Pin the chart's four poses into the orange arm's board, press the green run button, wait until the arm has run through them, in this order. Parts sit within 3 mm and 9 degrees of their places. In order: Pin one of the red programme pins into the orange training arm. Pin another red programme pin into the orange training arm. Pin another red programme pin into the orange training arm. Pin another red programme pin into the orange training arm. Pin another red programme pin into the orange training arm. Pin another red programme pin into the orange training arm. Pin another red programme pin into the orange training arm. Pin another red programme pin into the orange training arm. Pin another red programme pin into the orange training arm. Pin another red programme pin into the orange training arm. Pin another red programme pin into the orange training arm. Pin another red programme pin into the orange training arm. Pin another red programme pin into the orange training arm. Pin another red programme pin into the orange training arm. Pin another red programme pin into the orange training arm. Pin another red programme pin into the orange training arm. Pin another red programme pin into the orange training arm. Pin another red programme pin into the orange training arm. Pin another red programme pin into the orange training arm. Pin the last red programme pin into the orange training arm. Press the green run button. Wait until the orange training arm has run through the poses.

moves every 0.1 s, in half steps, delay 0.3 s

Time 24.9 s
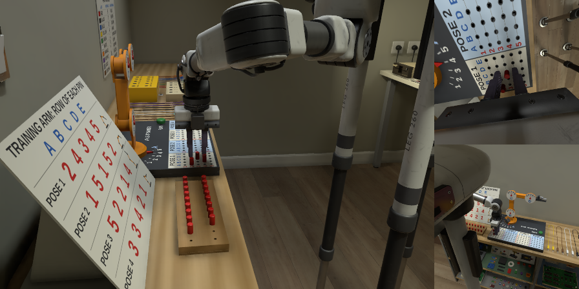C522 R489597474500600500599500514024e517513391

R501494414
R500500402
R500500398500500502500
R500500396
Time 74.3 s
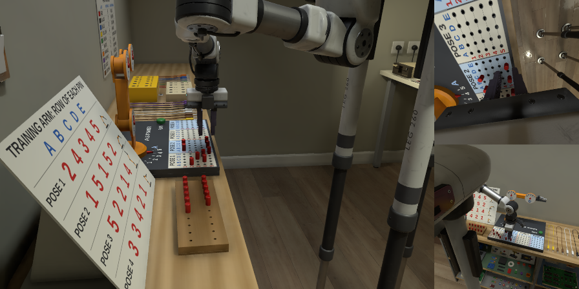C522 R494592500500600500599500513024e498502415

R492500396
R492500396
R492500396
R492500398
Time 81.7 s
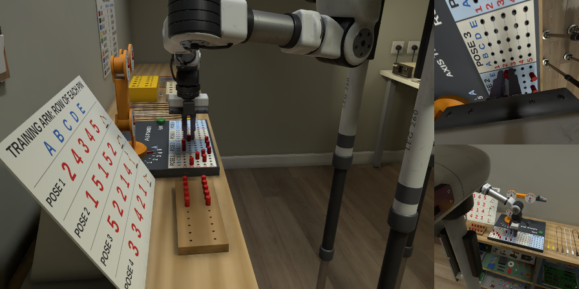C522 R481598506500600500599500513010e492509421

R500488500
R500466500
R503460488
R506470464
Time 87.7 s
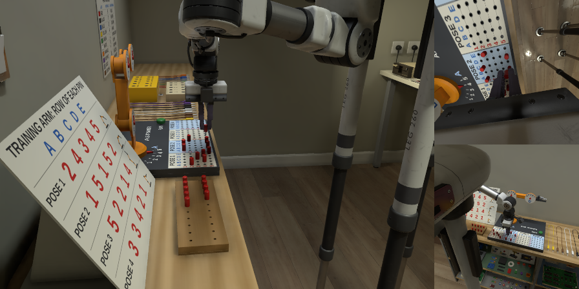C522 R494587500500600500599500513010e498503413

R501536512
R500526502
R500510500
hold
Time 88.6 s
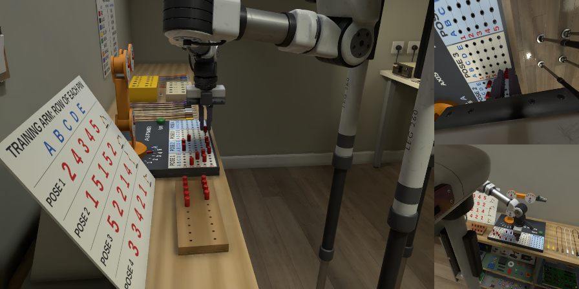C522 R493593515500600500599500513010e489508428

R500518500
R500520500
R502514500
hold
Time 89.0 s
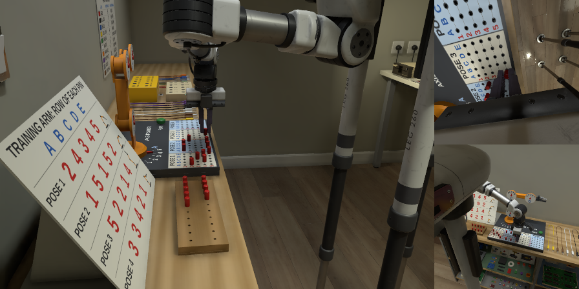C522 R493596514500600500599500513010e489509428

hold
R502504500500500498514
hold
hold
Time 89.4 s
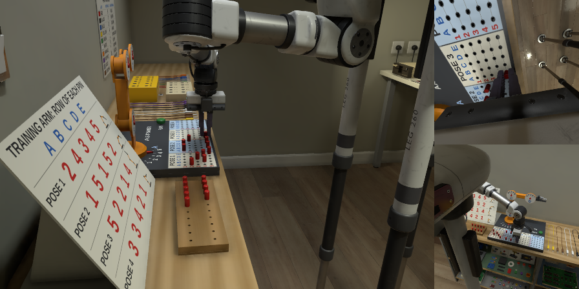C522 R493598514499600500599501514010e488510428

hold
hold
hold
R498488500
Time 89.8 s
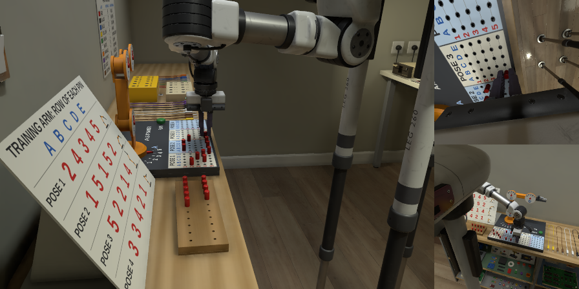C522 R493598514500600500599500514018e488511428

R498468500
R499460486
R498470464
R496484436
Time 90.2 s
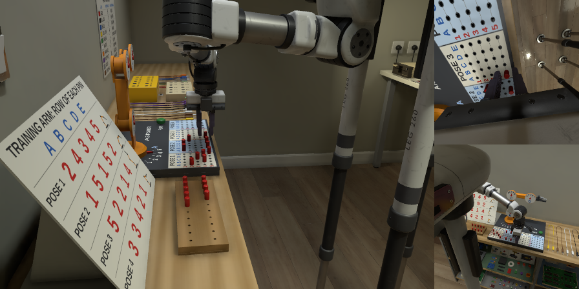C522 R493597514500600500599500514024e489510428

R493494410
R492498394
R494500390
R494500390
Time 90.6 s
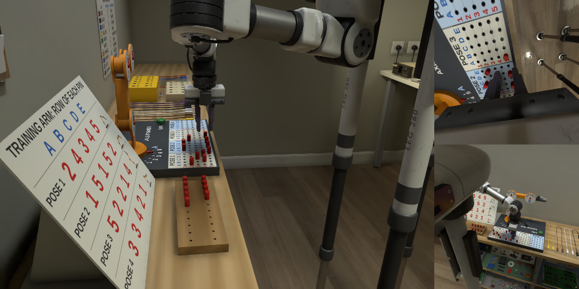C522 R493591505500600500599500513024e493506420

R492500390
R492500390
R494500390
R494500390
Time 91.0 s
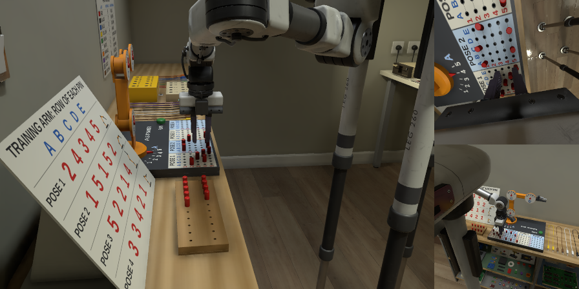C522 R491591481500600500599500513024e510502400

R492502390
R492502390
R494500390
R494500390498500502500e585500473
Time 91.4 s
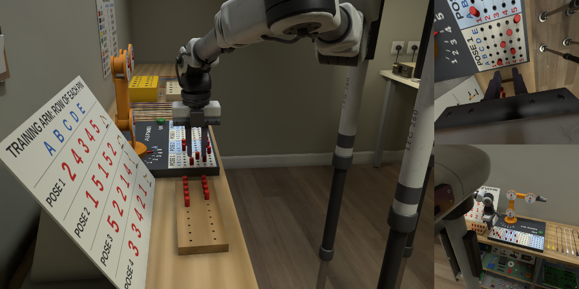C522 R490591458500600500599500513024e530500386

R492500390
R492502400
R495506416
R497514444
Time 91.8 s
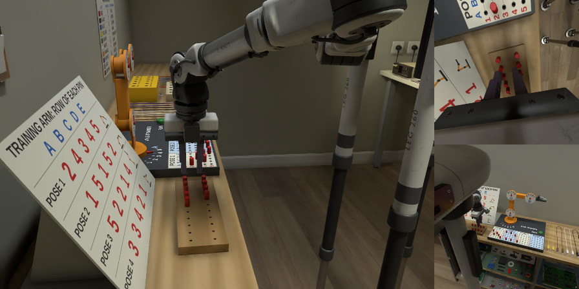C522 R488591434500600500599500513024e549499379

R498520472
R500520492
hold
hold
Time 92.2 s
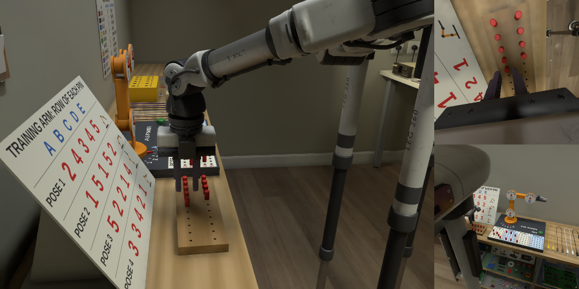C522 R487593419500600500599500513024e560500376

hold
R500514502
R500526502
R500524502
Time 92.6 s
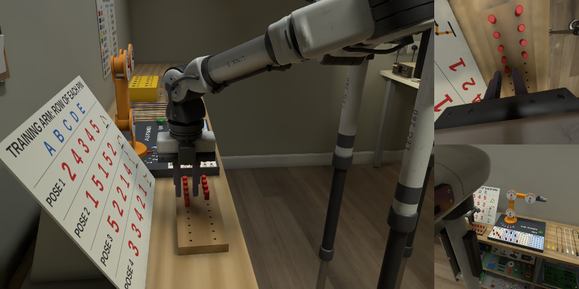C522 R487595419500600500599500513024e560501376

R500516500
R500508500
hold
hold
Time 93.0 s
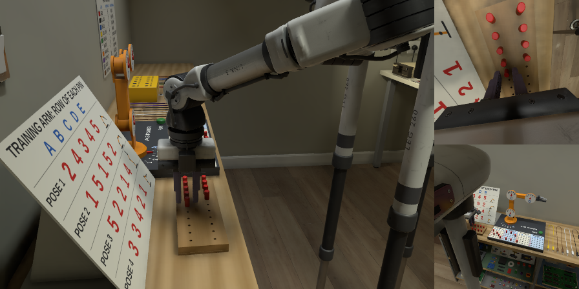C522 R487599419500600500599500513024e559503376

R500500500500500500476
hold
hold
hold
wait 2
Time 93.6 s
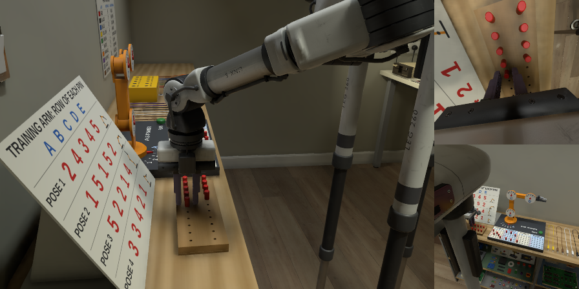C522 R487600419500600500599500513023e558504376

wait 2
R500476500
R500450504
R499436518
R496440536
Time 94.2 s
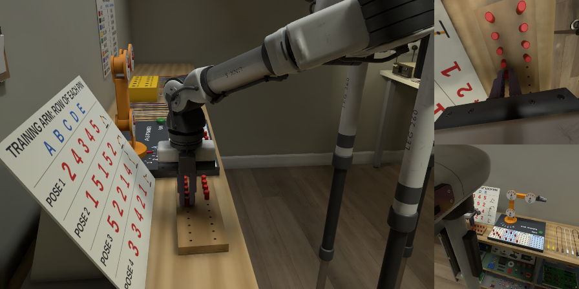C522 R487600419500600500599500513010e558504376

R494462564
R493488591
R492500603
R492500603
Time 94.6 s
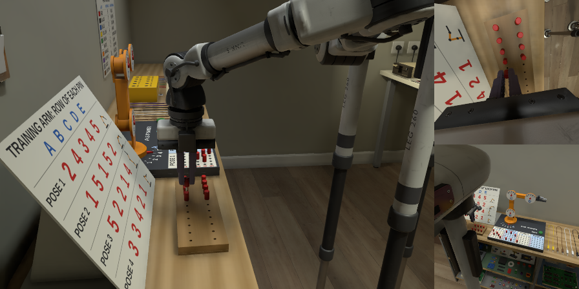C522 R487588423500600500599500513010e559497377

R494500603
R494500603
R492500603
R492500603
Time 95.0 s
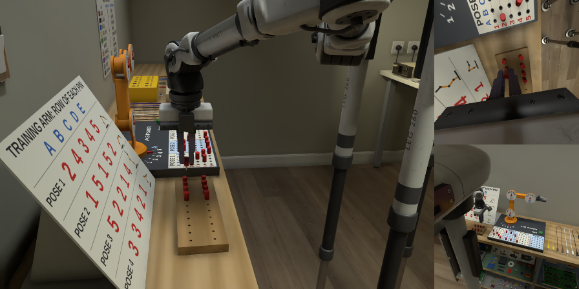C522 R485586443500600499599500513010e544496381

R494500603502500498500
R494500603
R492500603
R492500603
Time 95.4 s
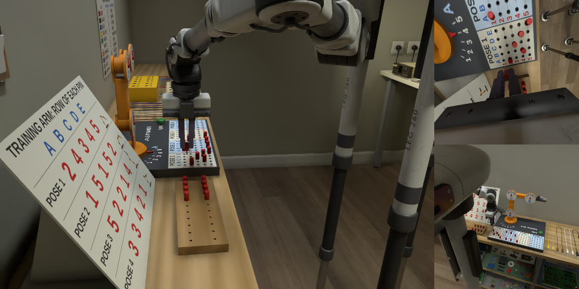C522 R484586465500600499599500513010e525497390

R492500603
R494500603
R494500601
R492502599
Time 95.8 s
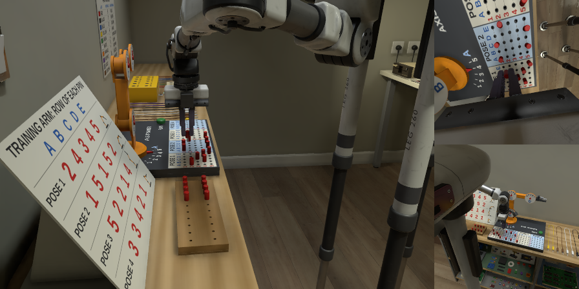C522 R482586487501600500599499513010e507499404

R493508581
R495516558
R498528532
R501536512
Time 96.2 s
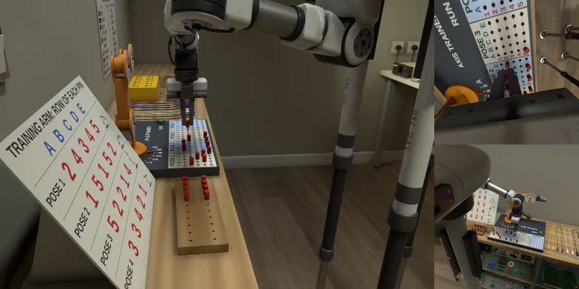C522 R481586508501600500599499513010e493501422

R500526502
R500510500
hold
hold
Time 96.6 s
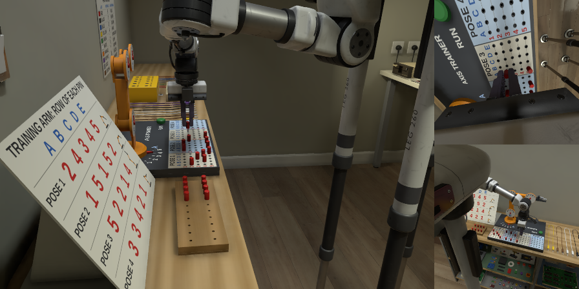C522 R480592517500600500599500513010e488505431

R500500500
R500500502
R502502502
R502506502
R500510500
R500514500
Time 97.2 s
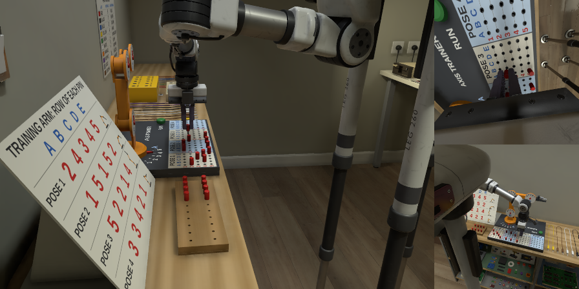C522 R480593517500600500599500513010e488506431

R500520500
R500520500
R500514500
hold
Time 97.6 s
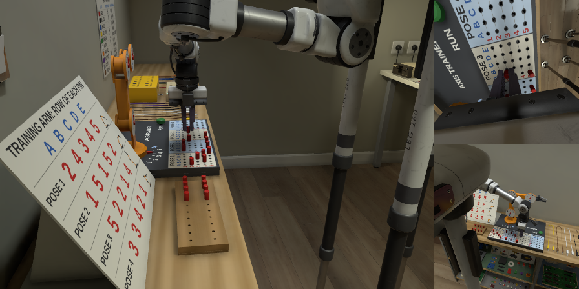C522 R480595517500600500599500513010e488507431

hold
R500502500500500500514
hold
hold
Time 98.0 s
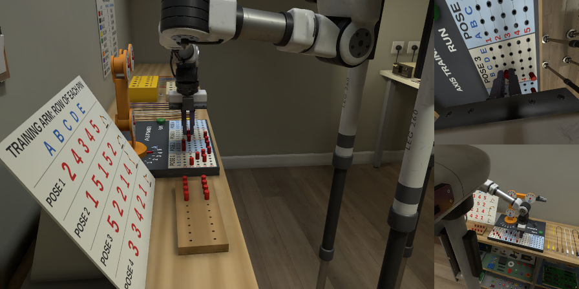C522 R480598517500600500599500513010e487508432

hold
hold
hold
R500488500
R500468500
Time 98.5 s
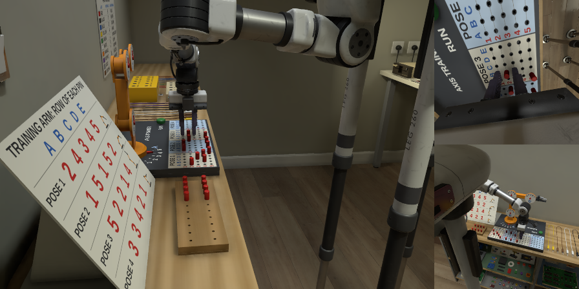C522 R480598517500600500599500513024e487508432

R503462488
R506470464
R510484437
R515494415
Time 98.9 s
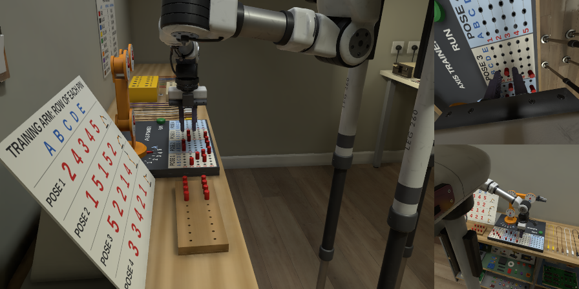C522 R480594517500600501599500513024e488507431

R518498401
R520498397
R520500397
R520500397
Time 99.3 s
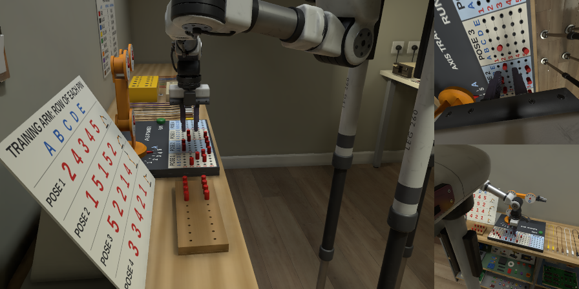C522 R483591502500600500599500513024e494502420

R518500397
R518500397
R518500397
R520500397
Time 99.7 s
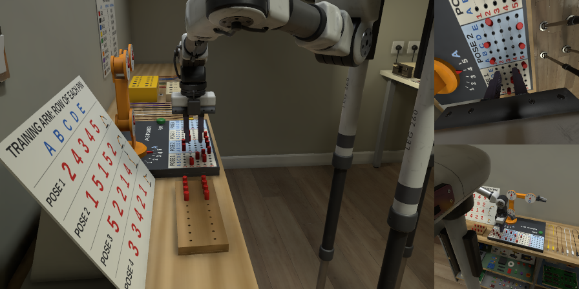C522 R487591480500600500599500513024e510499401

R520500397
R518500397e603498454
R518500397e609526452
R518500397e610528460
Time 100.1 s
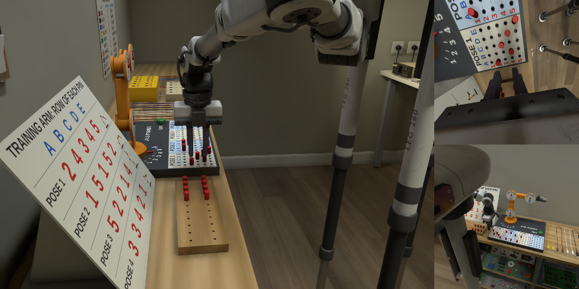C522 R491591458500600500599500513024e530496387

R517504407
R515508421498500500500
R511514445
R504520474
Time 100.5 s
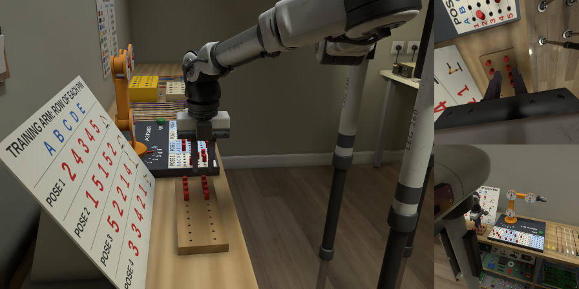C522 R495591436500600501599500513024e554499378

R502520492
hold
hold
hold
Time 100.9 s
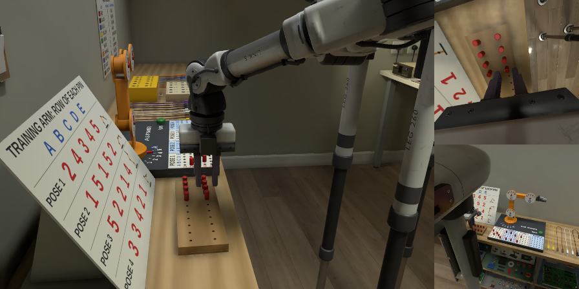C522 R497594427500600500599500513024e564499376

R500514500
R500526498
R500526498
R500516500
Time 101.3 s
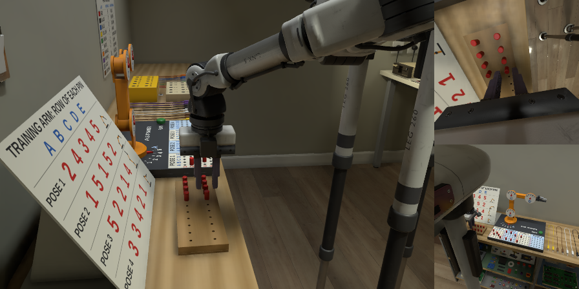C522 R497595426500600500599500513024e563500376

R502508500
hold
hold
R500500500500500500476
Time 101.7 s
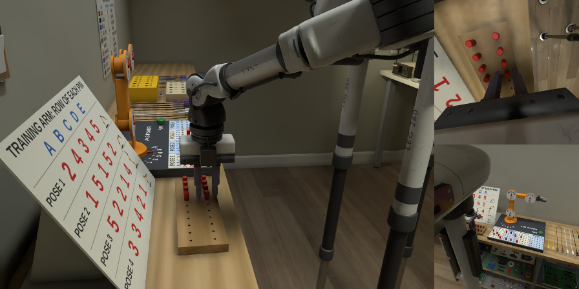C522 R497600426500600500599500513024e562503375

hold
hold
hold
hold
hold
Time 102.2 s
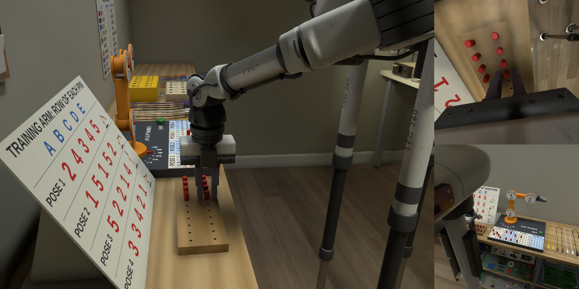C522 R497600426500600500599500513013e562503375

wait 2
R500476500
R498450504
R497436516
R492440537
R486462571
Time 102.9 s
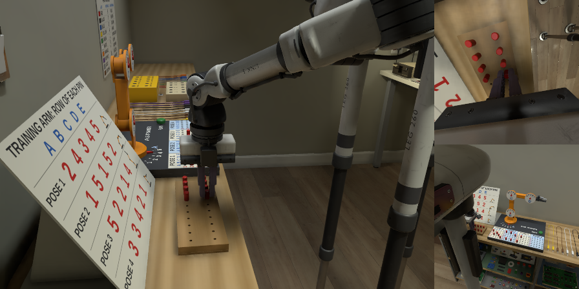C522 R497598426500600500599500513010e563502375

R482488601
R479500613
R479500613
R479500613
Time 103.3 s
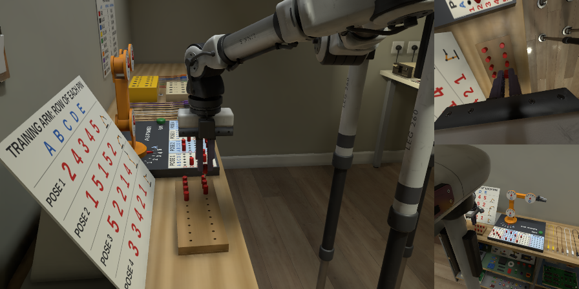C522 R496586434500600500599500513010e559495378

R479500613
R481500615
R481500613
R479500613
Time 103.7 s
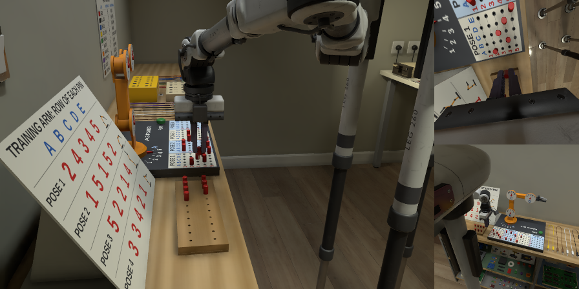C522 R491586458500600499599500513010e534496385

R479500613
R479502613
R479502613
R481500613
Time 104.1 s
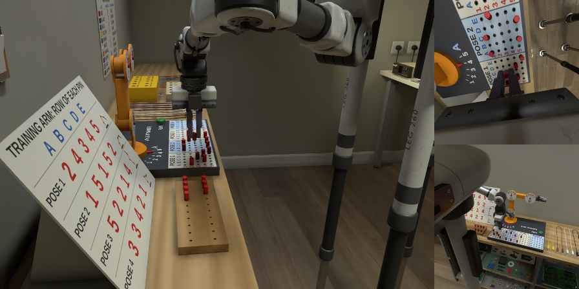C522 R487586483500600499599500513010e510499400

R480500607
R483508587
R490516561
R494528530
